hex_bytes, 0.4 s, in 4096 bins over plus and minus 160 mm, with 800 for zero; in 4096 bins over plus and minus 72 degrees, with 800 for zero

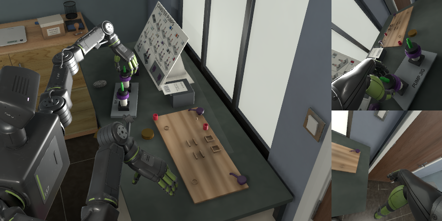R -34 903 716, 0 100 0, 99 0 -15, 96, tips 15 -12 123, 21 106 124, 4 106 125, -13 107 122, -28 104 102. L -196 1057 1514, -2 100 0, -90 -1 43, 50, tips 15 -14 124, 22 -79 126, 4 -79 125, -12 -79 122, -28 -82 110. Base. Camera 1183, 0 65 76, 100 0 0

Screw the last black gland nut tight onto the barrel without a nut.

7FF7F67FC8008008000008008008008008008008008008008008008008008008008038098038027F641A7A2800800800800800800800800800800800800800800800800800800
